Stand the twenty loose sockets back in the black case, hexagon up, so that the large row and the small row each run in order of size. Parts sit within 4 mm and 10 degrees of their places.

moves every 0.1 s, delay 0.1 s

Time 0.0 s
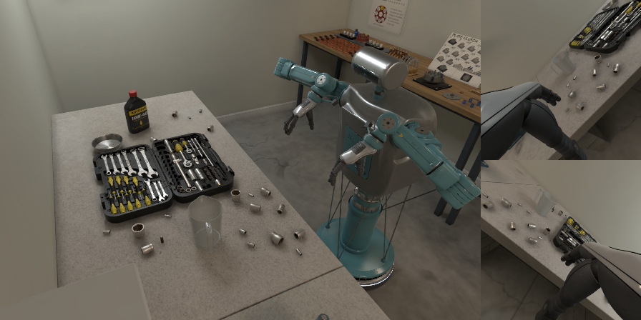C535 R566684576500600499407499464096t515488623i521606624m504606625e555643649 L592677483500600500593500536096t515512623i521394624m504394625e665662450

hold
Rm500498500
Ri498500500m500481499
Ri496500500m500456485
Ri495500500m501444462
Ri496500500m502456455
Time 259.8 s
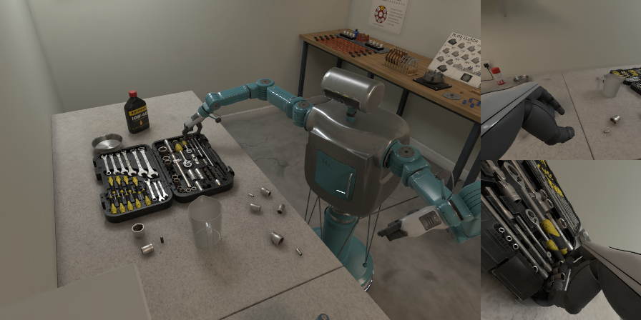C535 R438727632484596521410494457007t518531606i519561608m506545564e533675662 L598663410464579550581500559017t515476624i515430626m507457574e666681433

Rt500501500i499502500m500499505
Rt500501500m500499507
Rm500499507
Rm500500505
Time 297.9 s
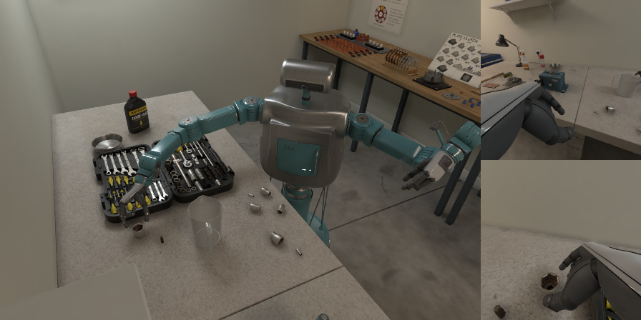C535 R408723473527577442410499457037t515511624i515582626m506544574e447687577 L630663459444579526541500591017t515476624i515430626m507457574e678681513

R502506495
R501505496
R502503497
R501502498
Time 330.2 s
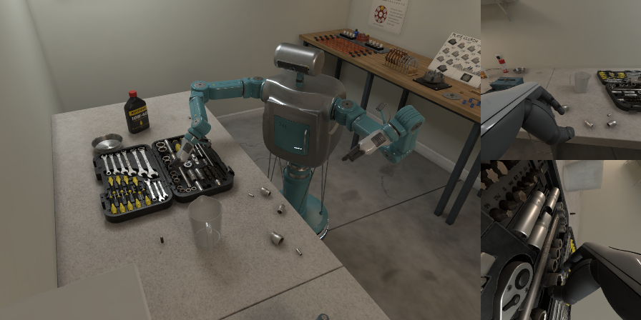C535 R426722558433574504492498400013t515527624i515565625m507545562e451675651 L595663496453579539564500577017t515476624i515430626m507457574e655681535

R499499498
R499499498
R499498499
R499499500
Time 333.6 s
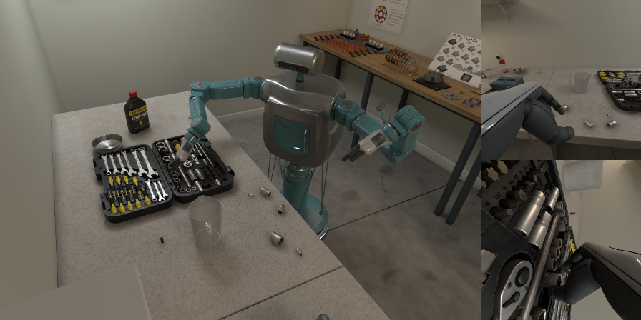C535 R426722558433574504492498400013t516527624i515565625m507545562e450675652 L594663496453579539564500577017t515476624i515430626m507457574e655681535

R500501500
hold
hold
R500500499
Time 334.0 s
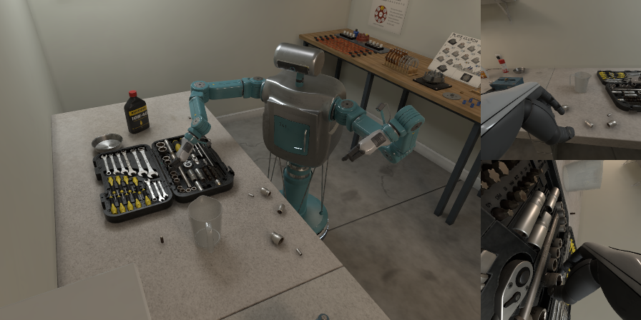C535 R426722558433574504492498400013t516527624i515565625m507545562e450675652 L594663496453579539564500577017t515476624i515430626m507457574e655681535

R501500498
R501499498
R500498498
R500498498
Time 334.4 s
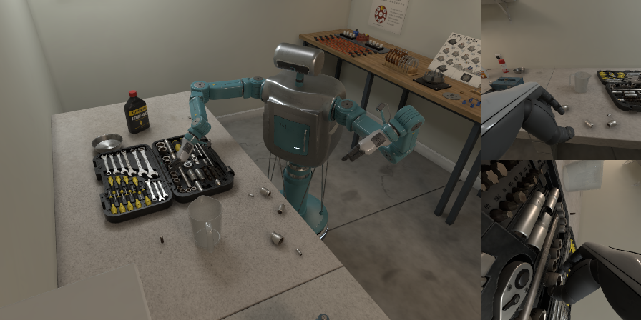C535 R426722558433574504492498400013t516527624i515565625m507545562e450675651 L594663496453579539564500577017t515476624i515430626m507457574e655681535

R501499499
R501501500
hold
R500502500
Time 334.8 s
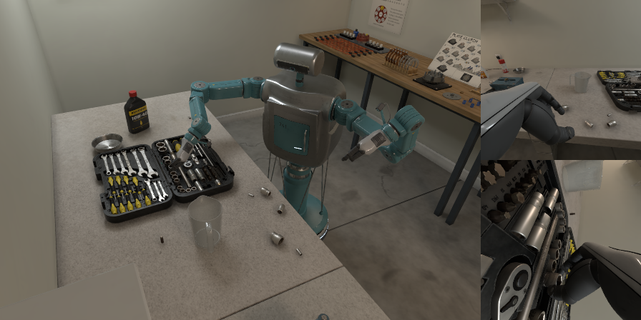C535 R427722557433574504492498400013t516527624i515565625m507545562e451675651 L594663496453579539564500577017t515476624i515430626m507457574e655681535

hold
R499501500
R499499499
hold
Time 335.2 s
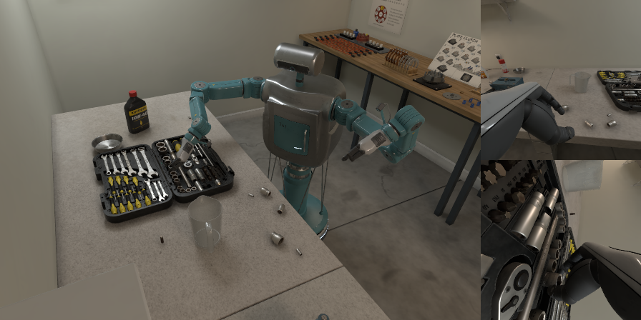C535 R426722557433574504492498400013t516527624i515565625m507545562e451675651 L594663496453579539564500577017t515476624i515430626m507457574e655681535

R499499499
R498498499
hold
R500500500t500515496
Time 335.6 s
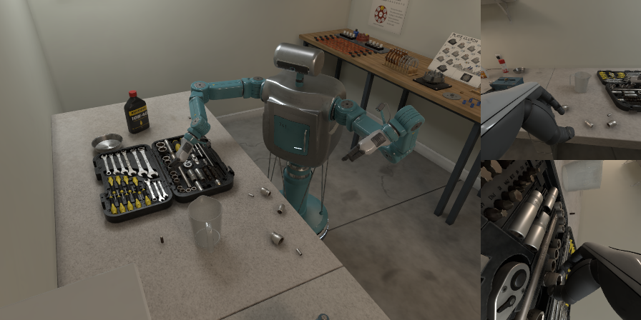C535 R426721557433575504492498400013t517527624i515565625m507545562e451675650 L594663496453579539564500577017t515476624i515430626m507457574e655681535

hold
R500502500
hold
R500502500
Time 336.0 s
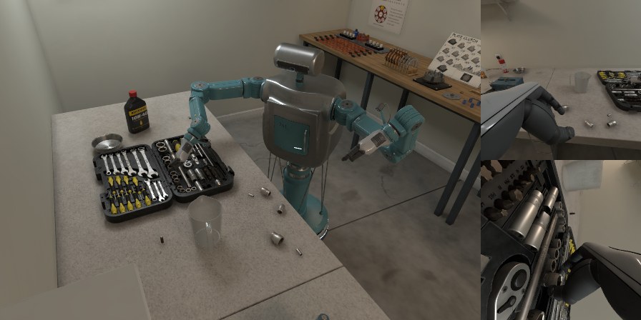C535 R426722557433574504492498400013t516527624i515565625m507545562e451675650 L594663496453579539564500577017t515476624i515430626m507457574e655681535

hold
R501501500
R500501501
R498499501
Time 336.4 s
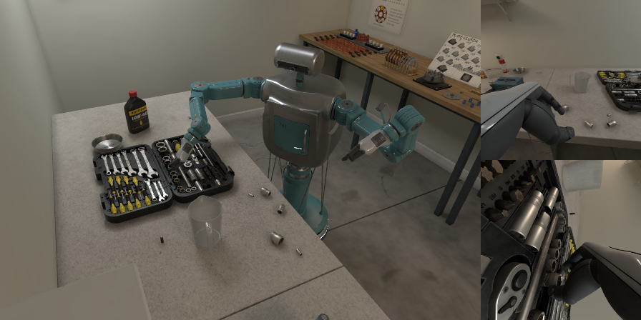C535 R426722557433574504492498400013t515527624i515565625m507545562e451675651 L594663496453579539564500577017t515476624i515430626m507457574e655681535

hold
hold
R499498501
hold
